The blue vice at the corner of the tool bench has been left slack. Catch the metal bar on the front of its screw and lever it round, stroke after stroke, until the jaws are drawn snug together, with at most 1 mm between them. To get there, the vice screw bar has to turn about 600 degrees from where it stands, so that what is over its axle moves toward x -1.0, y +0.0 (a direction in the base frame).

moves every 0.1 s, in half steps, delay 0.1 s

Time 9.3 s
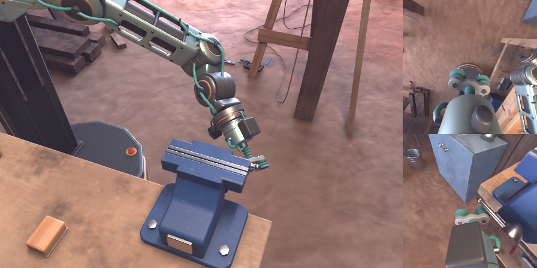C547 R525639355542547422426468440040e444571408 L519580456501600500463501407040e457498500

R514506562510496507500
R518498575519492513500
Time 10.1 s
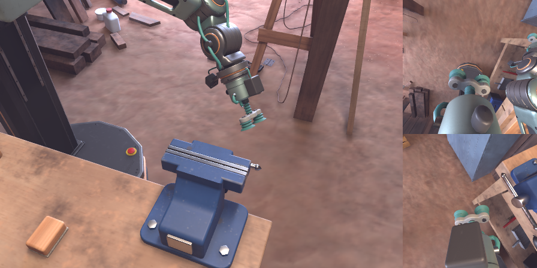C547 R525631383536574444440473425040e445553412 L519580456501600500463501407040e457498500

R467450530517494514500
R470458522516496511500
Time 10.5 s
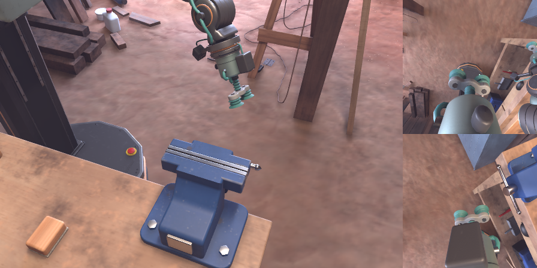C547 R519621389532583454445477420040e441536408 L519580456501600500463501407040e457498500

hold
hold
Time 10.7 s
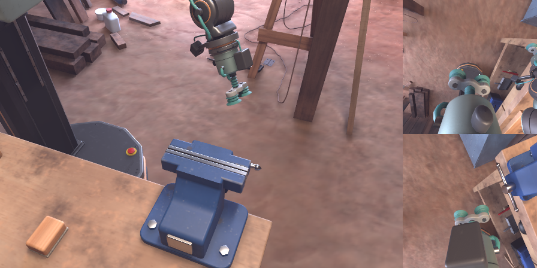C547 R518621389530584455446477419040e441535406 L519580456501600500463501407040e457498500

hold
hold
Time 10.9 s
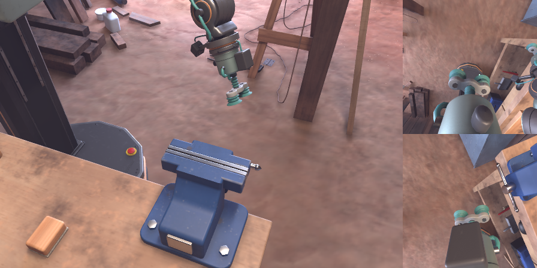C547 R518621389530584455446477419040e441535406 L519580456501600500463501407040e457498500

hold
hold
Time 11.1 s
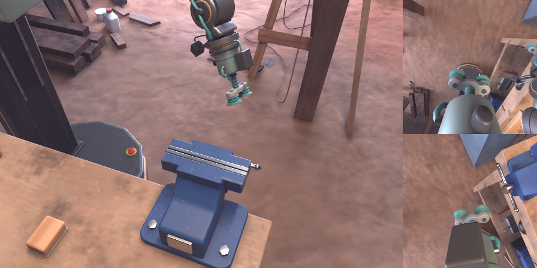C547 R518621389530584455446476419040e441535406 L519580456501600500463501407040e457498500

hold
hold
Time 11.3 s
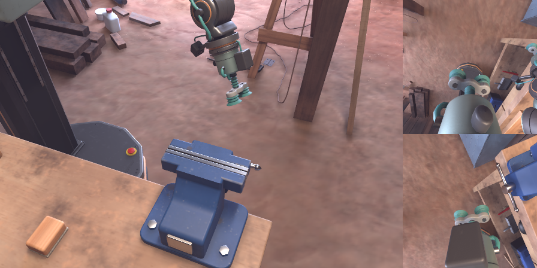C547 R518621389530584455446477419040e441535406 L519580456501600500463501407040e457498500

hold
hold
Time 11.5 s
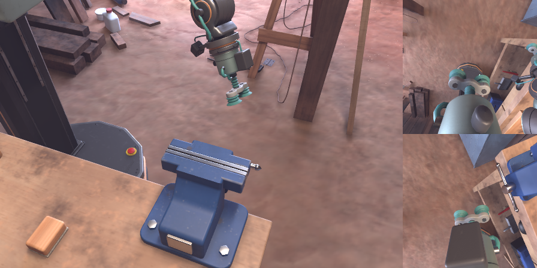C547 R518621389530584455446476419040e441535406 L519580456501600500463501407040e457498500

hold
hold
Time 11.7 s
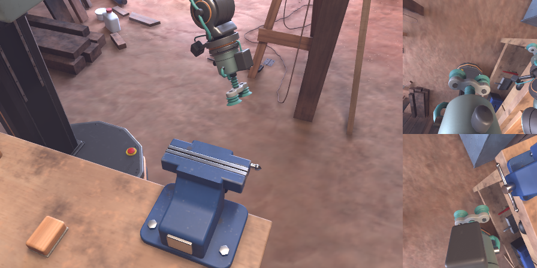C547 R518621389530584455446477419040e441535406 L519580456501600500463501407040e457498500

done
